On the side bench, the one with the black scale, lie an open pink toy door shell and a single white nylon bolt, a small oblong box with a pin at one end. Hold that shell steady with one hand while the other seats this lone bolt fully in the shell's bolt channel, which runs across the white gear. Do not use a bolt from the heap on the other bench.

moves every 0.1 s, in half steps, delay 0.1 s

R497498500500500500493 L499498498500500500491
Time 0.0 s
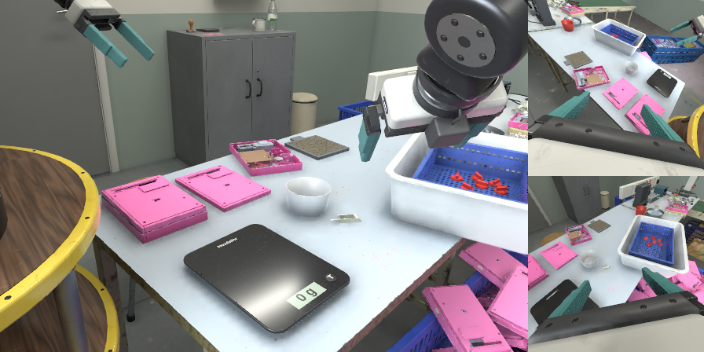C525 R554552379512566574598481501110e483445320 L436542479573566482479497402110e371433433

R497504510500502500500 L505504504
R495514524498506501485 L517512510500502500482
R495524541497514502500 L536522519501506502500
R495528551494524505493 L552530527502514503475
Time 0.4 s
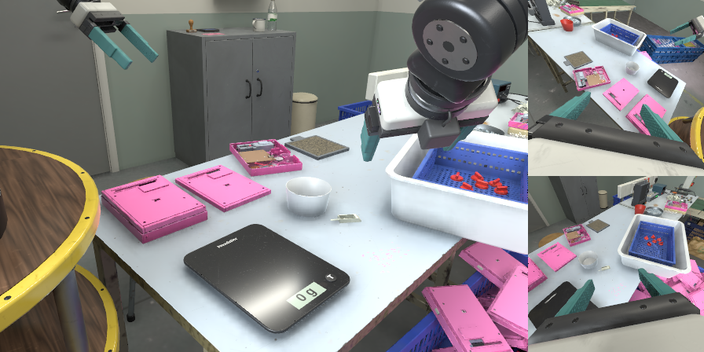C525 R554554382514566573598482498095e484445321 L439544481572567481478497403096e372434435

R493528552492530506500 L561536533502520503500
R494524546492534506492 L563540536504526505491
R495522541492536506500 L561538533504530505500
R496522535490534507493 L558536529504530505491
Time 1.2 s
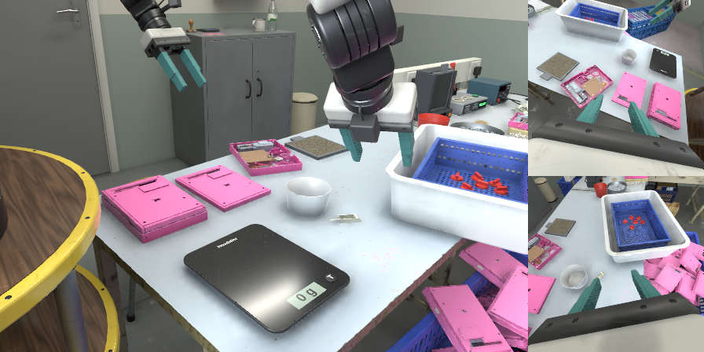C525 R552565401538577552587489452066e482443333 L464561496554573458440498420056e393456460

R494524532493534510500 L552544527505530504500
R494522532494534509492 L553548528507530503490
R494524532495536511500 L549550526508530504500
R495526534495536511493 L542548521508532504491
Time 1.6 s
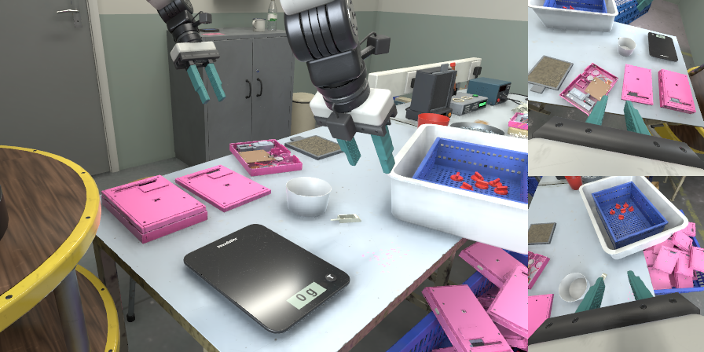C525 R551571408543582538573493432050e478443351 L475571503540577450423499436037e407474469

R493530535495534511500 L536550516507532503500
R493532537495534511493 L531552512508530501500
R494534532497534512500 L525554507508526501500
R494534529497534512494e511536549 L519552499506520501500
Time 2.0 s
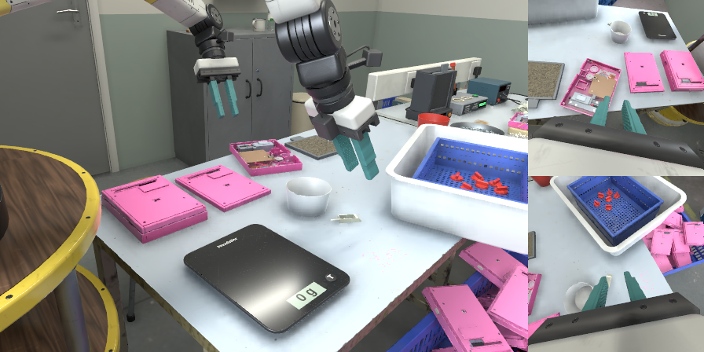C525 R549578416543587523554496416036e474448369 L483582507526580447410500456028e419496473

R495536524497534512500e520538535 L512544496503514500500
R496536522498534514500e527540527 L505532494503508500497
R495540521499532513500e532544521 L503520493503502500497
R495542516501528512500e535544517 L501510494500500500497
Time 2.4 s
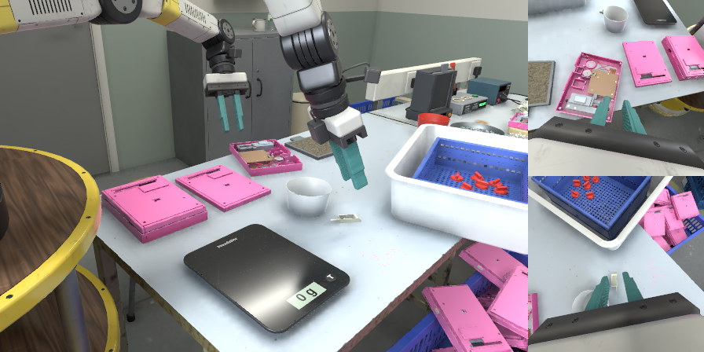C525 R548586422538592511531499405030e477455377 L486591507520582446406500465028e424510473

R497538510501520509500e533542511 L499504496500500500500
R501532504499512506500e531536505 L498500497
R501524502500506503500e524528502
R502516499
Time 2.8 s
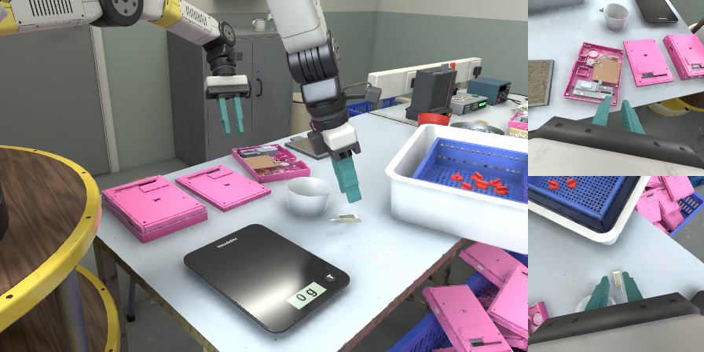C525 R548594424534594505517499402030e483463380 L486592506520582446406500465025e424511473

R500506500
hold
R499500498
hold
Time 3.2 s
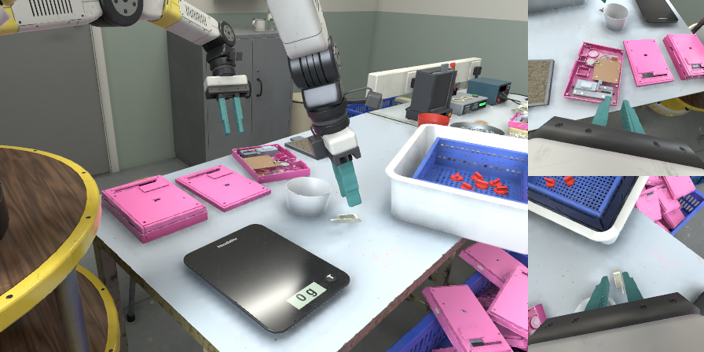C525 R548596425534594506517500401030e484464380 L486592507520582446407500465025e424511473

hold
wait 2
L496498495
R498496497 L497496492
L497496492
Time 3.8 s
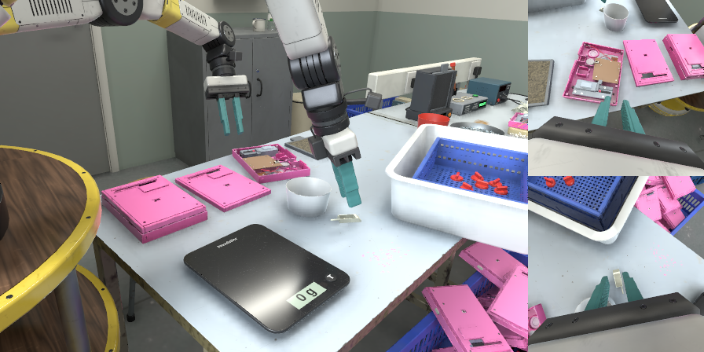C525 R548596425534594506517500401030e484465380 L486592506520582446407500465025e424511473

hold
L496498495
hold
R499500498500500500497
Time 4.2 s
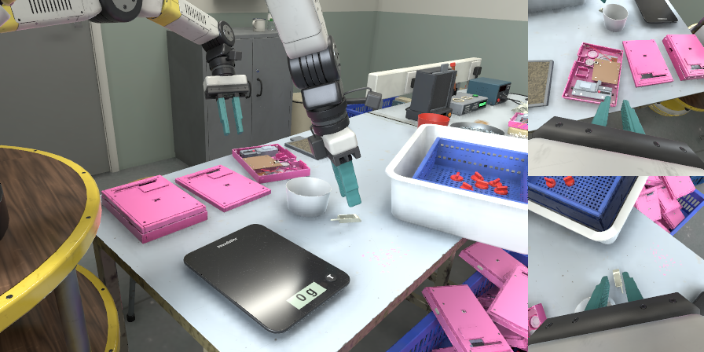C525 R548596424534594506517500401030e484464380 L486592506520582446407500465025e424509472

R499506498 L501502484
R500514497 L506508468500498500495
R500522497 L515512452500494500500
R499530498 L520516439500494500492
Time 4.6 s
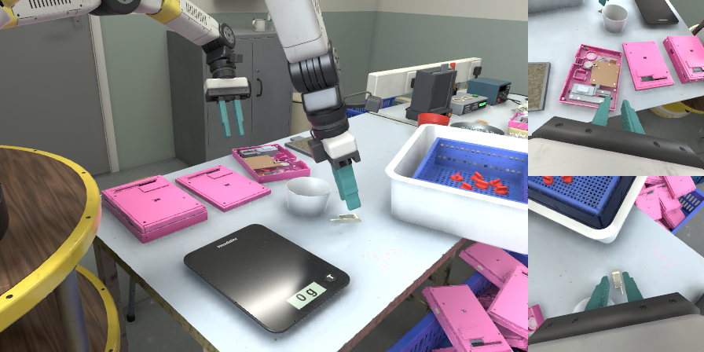C525 R548598424534594505517500401028e485465381 L487594502521582446407500463025e425506472

R499530498502500499497 L518522440502494499500
R498524497 L514528448
R498516497500500500500 L506526468500498500500
R496512498 L504522485
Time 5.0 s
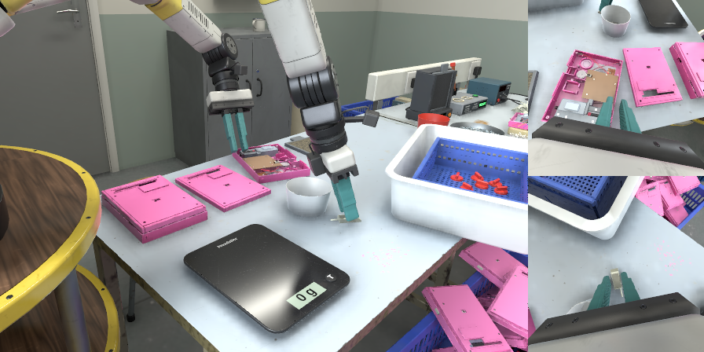C525 R548604424534594506517500401024e485469384 L491599490523582447408500460017e426497468

R499506498 L501512494
R499502498
L499498498
R499498498500500500476 L498498497500500500483
hold
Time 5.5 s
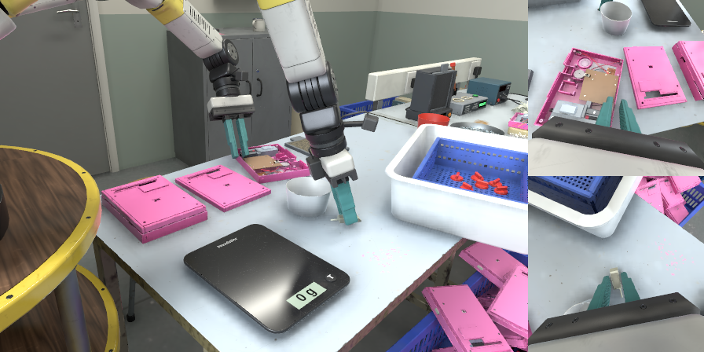C525 R548606424534594506517500401024e486471385 L491602489523582447408500460017e427498468

L499498498
hold
hold
hold
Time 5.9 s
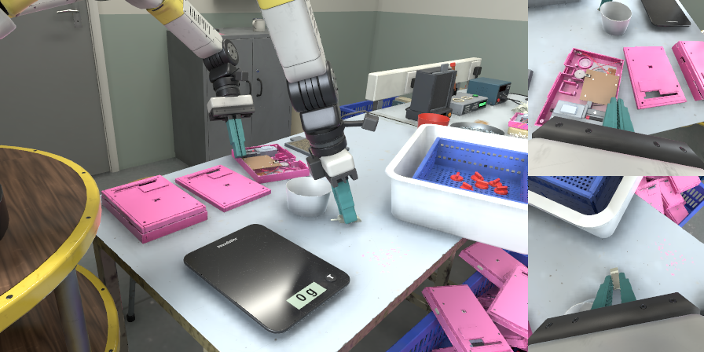C525 R548606424534594505517500401016e486471384 L491602489523582447408500460002e427498468

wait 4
L500498500
hold
hold
R499480498
R498458501
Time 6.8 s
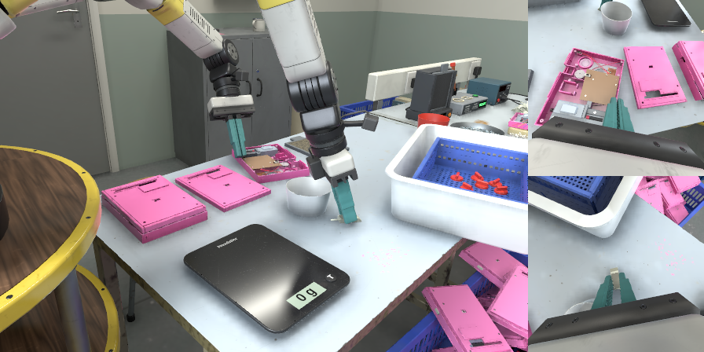C525 R548605424533594505517500401016e486471384 L491602490523582447408500460002e427499468

R493434510500498500500
R485420521500496500500
R471422541500494500500
R459432559500494500500
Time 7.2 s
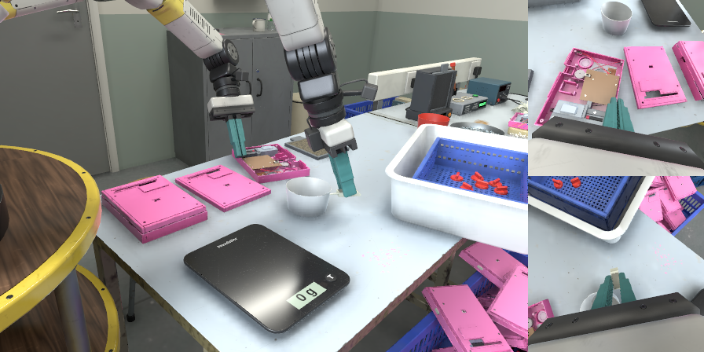C525 R546591428534594506519500402016e483463379 L491602490523582447408500460002e427499468

R451450572500494500500
R448464578500492500500e472500533
R444480580500492500500e472510543
R442490584500492500500e476518545
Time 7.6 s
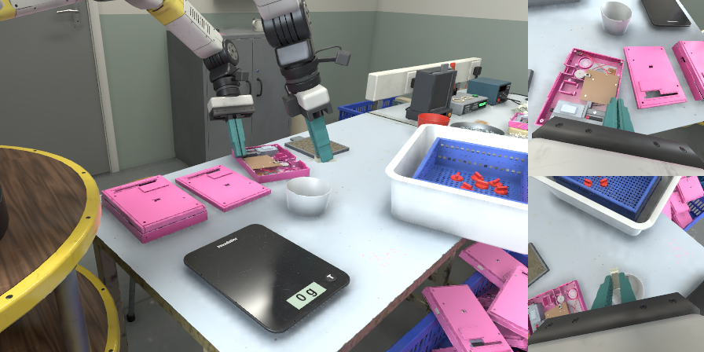C525 R535581444533594508524500403016e476458382 L491602490523582447408500460002e427499468

R444500586500492500500e481526549
R446506586500492500500e482534550
R449516586502490499500e483540552
R452522587503488500500e486548552
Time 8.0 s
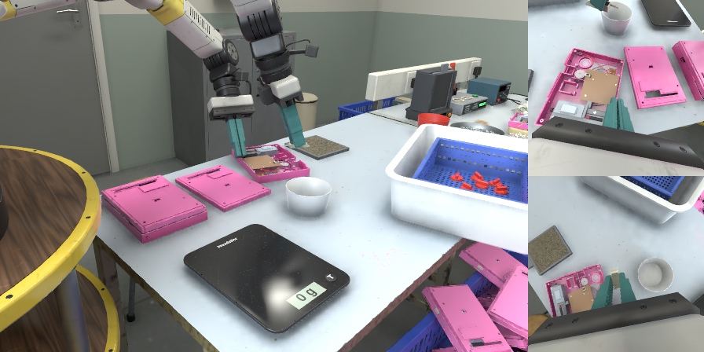C525 R523582463533594510530499405016e470462392 L491602490523582447408500460002e427499468

R457530583503488500500e490556551
R466536576502488499500
R485538561502490499500
R499536543502494499500
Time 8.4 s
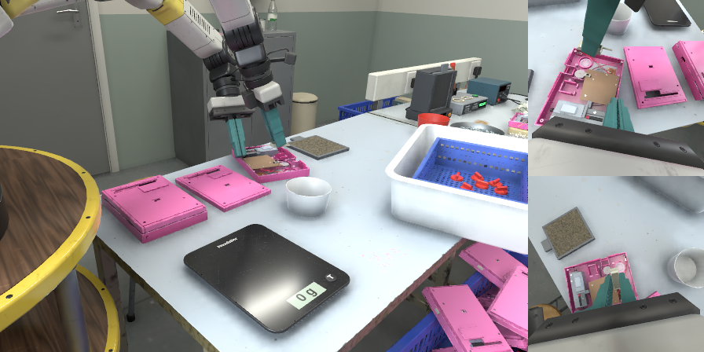C525 R514589481532594513538500408016e467473402 L491602490523582447408500460002e427499468

R510532525e525554514
R515526511
R517518503
R510514503
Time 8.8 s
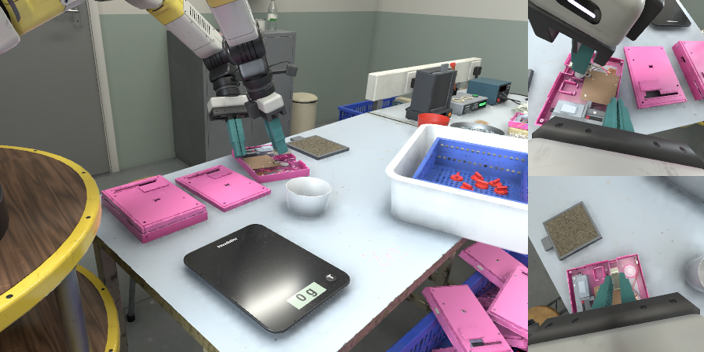C525 R516596486532594514540500408016e470483406 L491602490523582447408500460002e427499468

R507508500
R504506499
hold
hold
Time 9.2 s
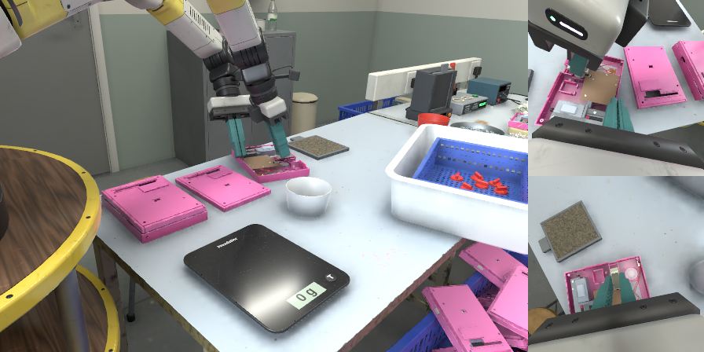C525 R518598487532594514540500408016e471486407 L491602490523582447408500460002e427499468

hold
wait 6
R508504501
R515510504
R514514502
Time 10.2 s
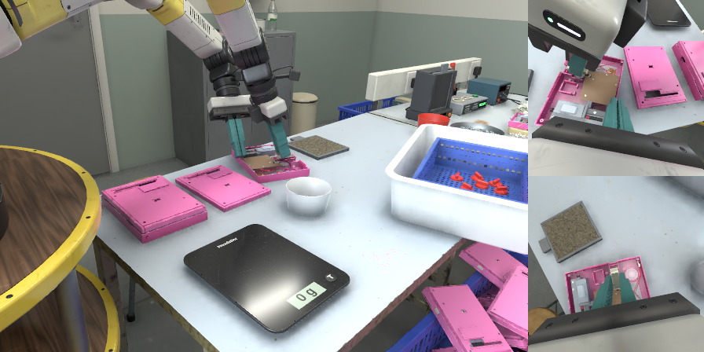C525 R519598487532594514540500408016e472487407 L491602490523582447408500460002e427499468

R507514503
R503512500500498500500
R502512499
R500510497
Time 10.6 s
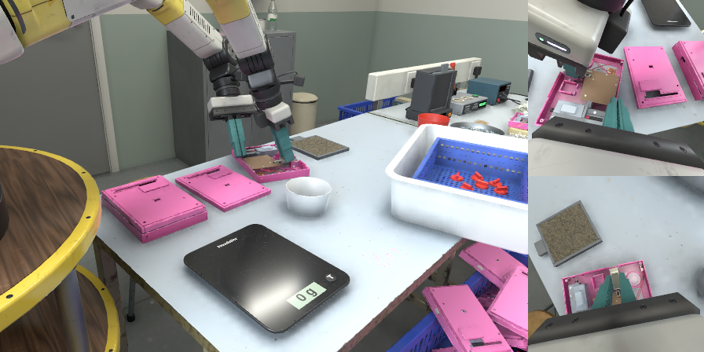C525 R521602488532594514540500408016e473491408 L491602490523582447408500460002e427499468

R498506497
hold
hold
R498504497498500501510
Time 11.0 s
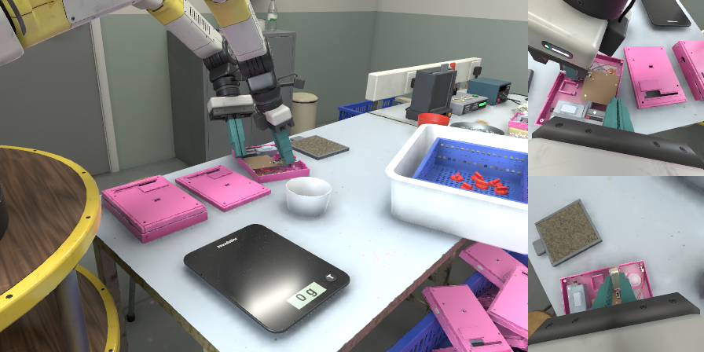C525 R521603488532594514541500409016e473492408 L491602490523582447408500460002e427499468

hold
hold
hold
L499498498500500500515
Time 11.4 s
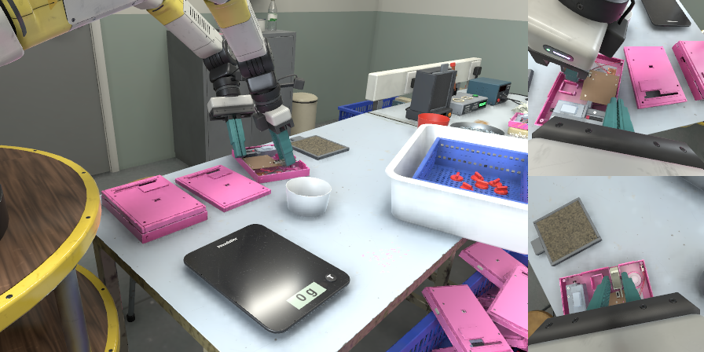C525 R521603488532594513541499409026e473492408 L491602490523582447408500460002e427499468

R500498497
R499488496
R498474494
R497456485503500498516 L499498496
R495440469504500495500
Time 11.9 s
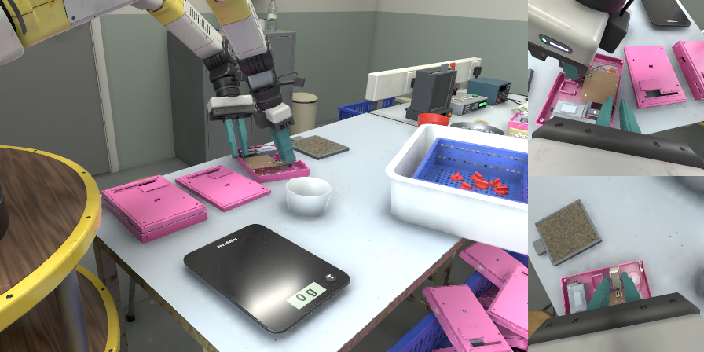C525 R521601488531594513541500409026e473490408 L491602490523582447408500460017e427499468

R496432454503500490540 L499490498
R498438440503500488540 L497478502
R499444434505500486540e462420471 L490462507502500499517
R501448433505502486540 L481448514
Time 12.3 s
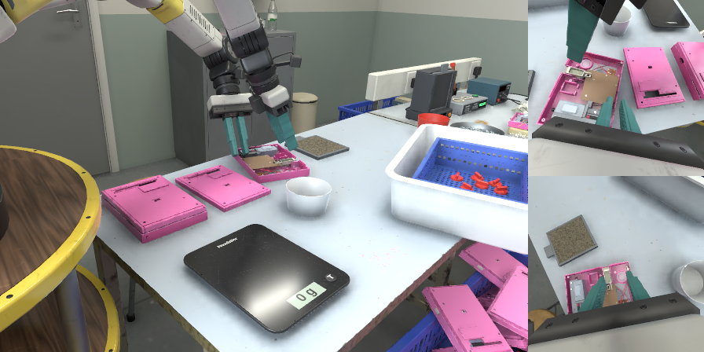C525 R520588479537591517541500409055e469473401 L491600490523582447408500460017e427498468

R500456443505502489540 L468442524500500500540
R501468457504500492540 L455444530500500500540
R501482474501500494532 L450448534500500500540
R497492490 L451452531500500500540
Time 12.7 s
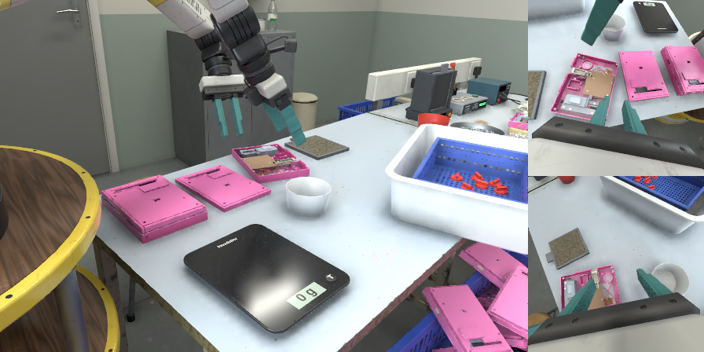C525 R521579467545587520540501408099e461459395 L485588495523582448408501460040e422490469

L459462525501500502540
R500498497 L472472516501500502540
L483482507498500501540
L494490502498500501539
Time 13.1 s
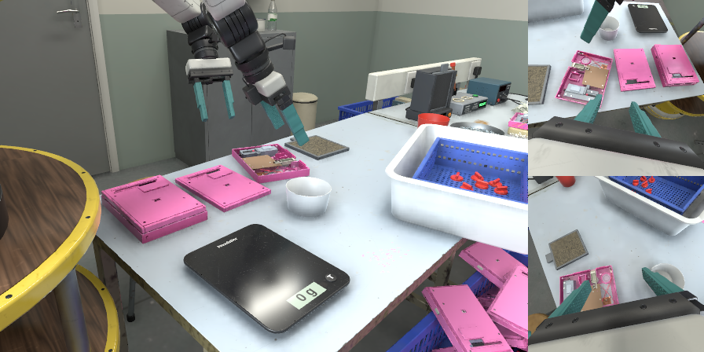C525 R521578466546587520540500408110e459458395 L476580501523582448408500460071e416485470

L499498498500500500500
hold
hold
hold
